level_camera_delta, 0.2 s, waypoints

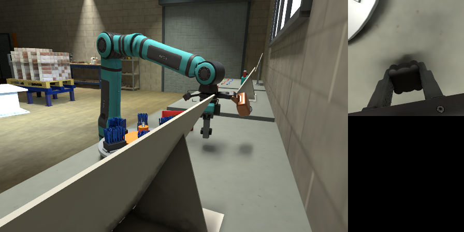R 129 271 763, 0 100 -1, 22 1 98, 38. Camera 331, 1 26 97, 100 -2 0

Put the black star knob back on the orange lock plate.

R500492500501500500488
